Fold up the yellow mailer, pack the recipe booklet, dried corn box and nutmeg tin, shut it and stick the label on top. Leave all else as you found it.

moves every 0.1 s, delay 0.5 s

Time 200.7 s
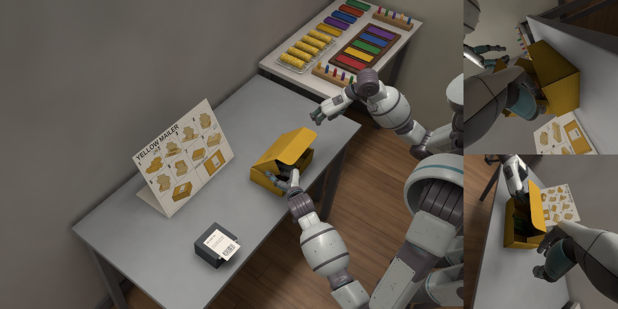C548 R600825596491596527403499474035t521530653i530585655m506586654e707852582 L545852543422521559440500420000t522452652i530434654m506434654e621858392

R474488491468529509500i500501500m500501500e472518461
R474491489470528508500e486514471
R475494485475523507500t500498500i500501500m500501500e499509483
R476495481480518506500e506504495
R473499473488511504500e505502499
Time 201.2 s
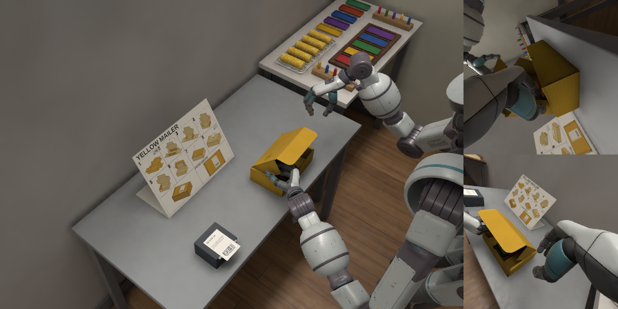C548 R592817596488598481402491518037t521529653i530587655m506587654e699849584 L545852543422521559440500420000t522452652i530434654m506433654e620858392

R471505465494506502500e497502494
R468512458e498500497
R467519455e495503492
R473522464e496505488
R482522475e501505491
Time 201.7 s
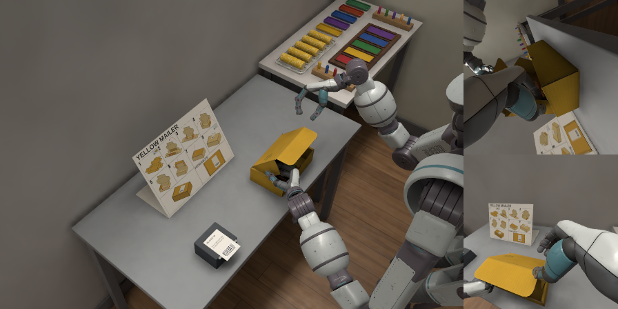C548 R577812585463577449418500558040t521528653i530588655m506588654e693855573 L545852543422521559440500420000t522452652i530434654m506433653e620858392

R490518487e507503496
R496518493
R500515495
R503514496501500500500
R503512497502500502500
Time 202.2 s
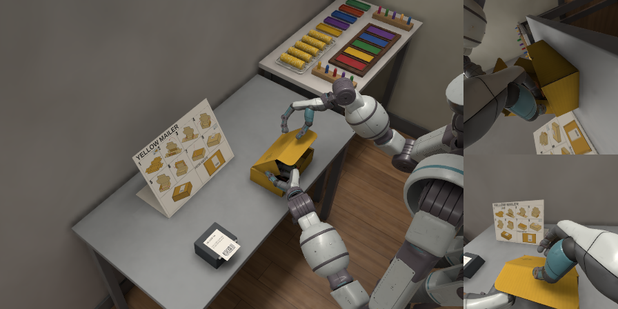C548 R563820566462576448420500559040t521527653i530588655m506588655e691856569 L545852543422521559440500420000t522452652i530434654m506433653e620858392

R502511498504500505500
Rt499500500
R501504500
hold
Rt498501500
